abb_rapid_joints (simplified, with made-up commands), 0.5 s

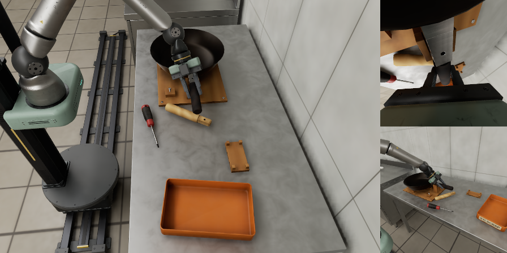R joints -32 39 -43 103 -18 29 112, 618 -119 94, 28 -56 -78, 94 -2 34, 33. Torso joints 442. Base. Camera 519 -884 801, 7 65 -76, 99 -10 0
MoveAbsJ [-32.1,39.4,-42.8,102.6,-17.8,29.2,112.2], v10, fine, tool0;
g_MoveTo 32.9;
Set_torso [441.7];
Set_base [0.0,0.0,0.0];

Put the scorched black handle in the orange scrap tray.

MoveAbsJ [-26.7,39.3,-41.7,102.2,-17.5,26.7,108.2], v100, fine, tool0;
g_MoveTo 0.0;
Set_base [0.0,0.2,0.0];
